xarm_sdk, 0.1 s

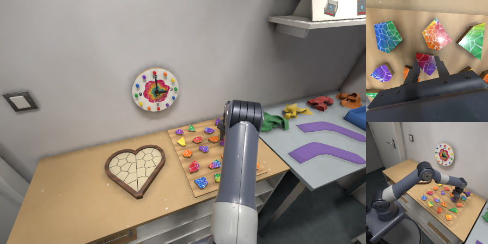R 571 -329 32, 0 0 -100, -94 -34 0, 42. Base. Camera 22 123 710, 73 -26 -63, -34 -94 0
arm.set_servo_cartesian([570.6, -328.8, 31.6, -180.0, 0.2, -70.3])
arm.set_gripper_position(322)
base.move(0.0, 0.0, 0.0)

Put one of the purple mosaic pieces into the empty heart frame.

arm.set_servo_cartesian([570.6, -328.7, 36.7, -180.1, 0.1, -70.3])
arm.set_gripper_position(246)
base.move(0.0, 0.2, 0.0)
